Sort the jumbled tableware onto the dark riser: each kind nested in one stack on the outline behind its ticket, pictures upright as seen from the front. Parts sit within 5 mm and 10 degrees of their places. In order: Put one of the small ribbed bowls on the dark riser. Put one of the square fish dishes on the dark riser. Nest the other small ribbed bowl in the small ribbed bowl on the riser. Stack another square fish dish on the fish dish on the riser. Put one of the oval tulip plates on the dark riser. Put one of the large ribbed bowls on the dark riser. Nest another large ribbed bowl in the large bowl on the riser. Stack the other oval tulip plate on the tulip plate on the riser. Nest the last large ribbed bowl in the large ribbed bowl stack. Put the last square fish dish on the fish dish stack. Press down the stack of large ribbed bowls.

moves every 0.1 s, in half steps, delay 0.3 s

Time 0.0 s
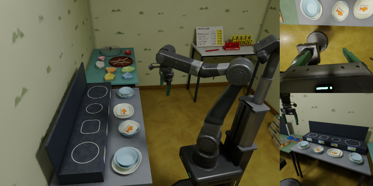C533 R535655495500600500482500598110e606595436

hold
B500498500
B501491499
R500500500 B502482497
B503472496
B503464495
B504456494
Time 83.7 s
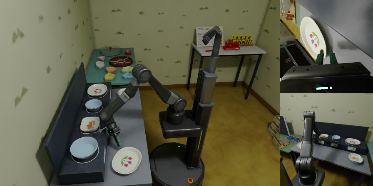C533 R463755477539577450452563561018e501639522

R516524482
R514520486
R511516488
R508512491
R505506496
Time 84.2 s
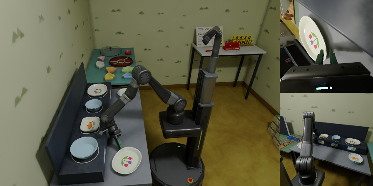C533 R465759474539577450452563561018e501641519

hold
hold
R501498502500500500482
hold
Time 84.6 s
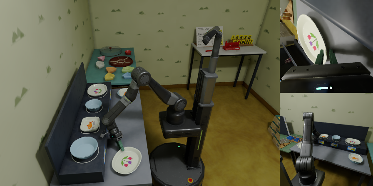C533 R467762472539577450452563561018e500642518

hold
hold
hold
hold
R501496502
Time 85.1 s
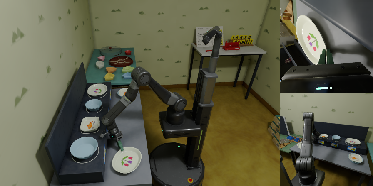C533 R467762472539577450452563561003e500642518

R501476502
R503450500
R504424502
R502406503
R501394502
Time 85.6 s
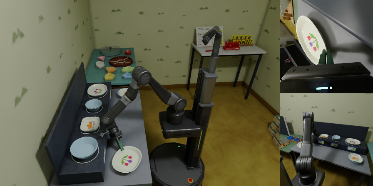C533 R467759472539578451452563561002e501641518

R501392507
R499404531499510498500
R496420559499522498500
R495442583499530498500
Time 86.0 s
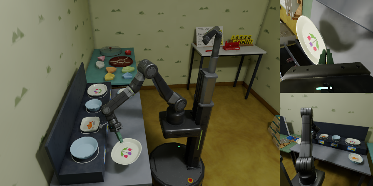C533 R467738472539578451452563561002e511632523

R494458592500536500500
R493470595500538500500
R495476593500536500500
R494482592500536500500
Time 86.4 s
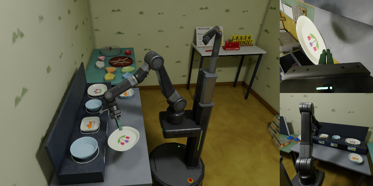C533 R466724484531578446461563568002e521623533

R493484587500538500500
R494484586500538500500
R495486583500536500500
R495490581500536500500
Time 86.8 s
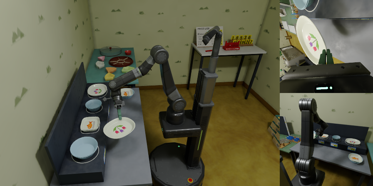C533 R463719506512578439485563577002e530617545

R494492579500538500500
R491492576501538502500
R491494576500536500500
R490496574500536500500
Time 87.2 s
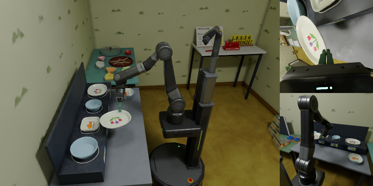C533 R461717524495578438507562578002e538614552

R490498571500538500500
R488496568501538502500
R485496568501536502500
R484498566500536500500
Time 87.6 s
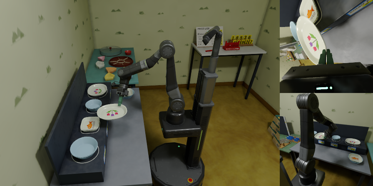C533 R459716541478579442529562573002e544613555

R482498565500538500500
R481498563500538500500
R480496562500538500500
R478496559501536502500
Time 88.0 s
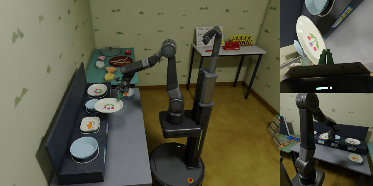C533 R456715554464579450546562564002e547612558

R476498560501536502500
R473498560500538503500
R470498559498538501500
R469500558500538500500
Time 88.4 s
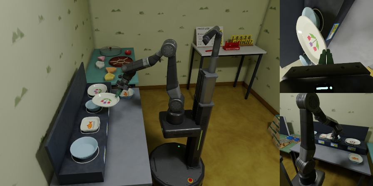C533 R450715569451579464564561547002e548612559

R468502556500538500500
R465502556501536502500
R463504557501536502500
R461504557501538502500
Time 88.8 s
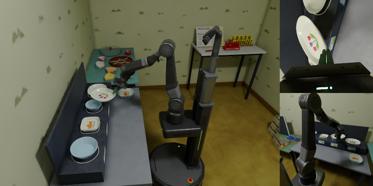C533 R444716582443579479575561526002e545612560

R461506557501538502500
R458506554501536502500
R458508554500534500500
R457510552500532500500
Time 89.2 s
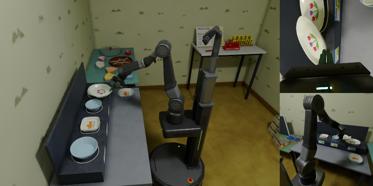C533 R435717595440580496579561504002e539614562

R459510551501532502500
R460510547501530502500
R464514544501526502500
R472520535503520500500
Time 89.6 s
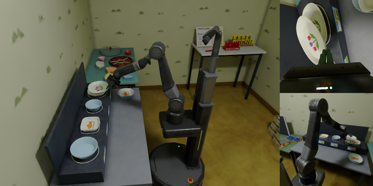C533 R427719605441580510579560486002e529618564

R482524522503514500500
R492516509501508502500
hold
R503500500
